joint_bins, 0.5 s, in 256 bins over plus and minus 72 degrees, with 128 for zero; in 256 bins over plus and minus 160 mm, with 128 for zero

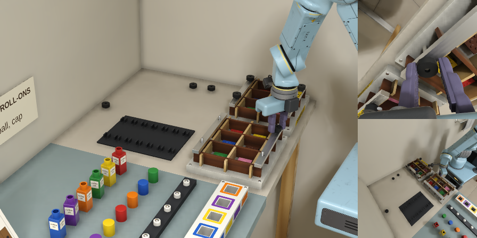R joints -56 29 -60 144 43 37 149, 355 34 79, 0 0 -100, 46 89 0, 26. Torso joints 455. Camera -123 1366 855, 45 -75 -48, -86 -52 1

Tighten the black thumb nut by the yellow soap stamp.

135 124 135 128 122 124 109 122 128
